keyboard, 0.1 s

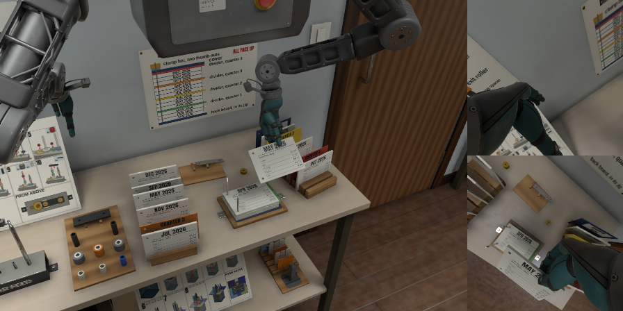R 133 711 980, 36 61 -71, -23 79 56, 0, tips 16 39 125, 24 55 125, 8 54 125, -10 43 56. L -463 620 955, 0 100 0, 39 0 -92, 96, tips 15 12 123, 21 -106 124, 4 -106 125, -13 -107 122. Base. Camera 915, 0 61 79, 100 0 0

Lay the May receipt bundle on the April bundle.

R> a9 f6 s1 k3 l2 x1
